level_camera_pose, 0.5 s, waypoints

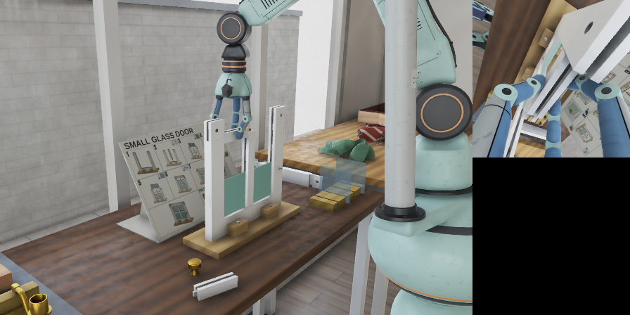R -4 236 1044, 0 100 -1, -76 0 65, 28, tips 0 -16 150, 19 16 148, -19 16 148. Base. Camera 525, 0 28 96, 100 -1 0
R499559511500600499424500565028t500500500i500500500m500500500 B500500500

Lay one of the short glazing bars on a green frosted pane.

R499571511500600499423501564013t500531481i489478491m511478491
